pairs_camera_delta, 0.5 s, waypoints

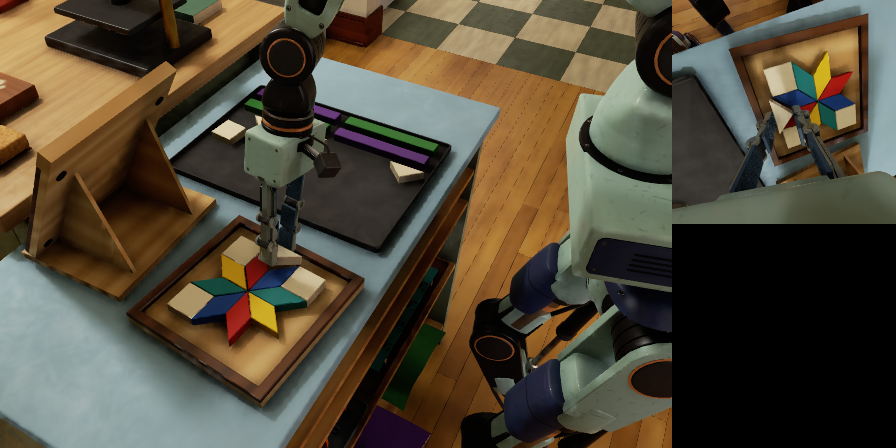R -82 27 872, -11 82 56, -55 42 -72, 31. Base. Camera 689, 0 -72 -70

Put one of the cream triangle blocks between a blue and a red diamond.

position x=-1 y=+10 z=+7 grip=-4
